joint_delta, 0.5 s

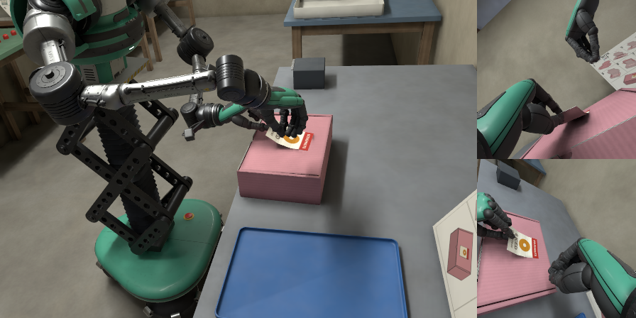R joints 64 56 -53 73 105 -62 -50, 593 -300 986, 10 14 -99, 58 79 17, 0, tips 15 41 124, 21 51 126, 4 49 125, -12 51 122, -28 53 109. L joints 48 -6 -90 68 125 78 -76, 536 -172 920, 87 -5 -49, -49 1 -87, 0, tips 15 -41 124, 17 -51 125, 7 -45 63, -10 -42 56, -22 -42 51. Torso joints 295. Base. Camera 728 -1054 1442, -26 79 -56, 96 24 -10

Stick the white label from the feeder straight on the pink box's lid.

Rt501503499i500497499m500500499r500500500l500500500 L502426499405504519421500t502488496i502513495r500500500l500500500 B500500500
